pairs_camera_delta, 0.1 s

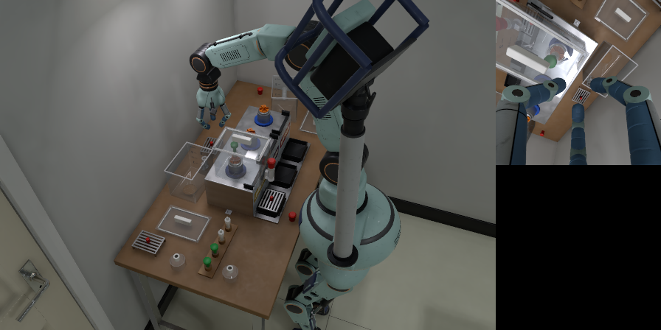R -116 -148 1470, 5 69 73, -94 -22 27, 36, tips 0 -26 146, 22 13 147, -23 13 147. Base. Camera 2078, -2 -69 -72

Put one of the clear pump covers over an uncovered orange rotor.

position x=-27 y=+38 z=-23 rotation rx=-0.3 ry=-0.3 rz=+0.3 grip=+1 thumb thumb_x=+0 thumb_y=+0 thumb_z=+1 index index_x=+0 index_y=+0 index_z=+0 middle middle_x=+0 middle_y=+0 middle_z=+0
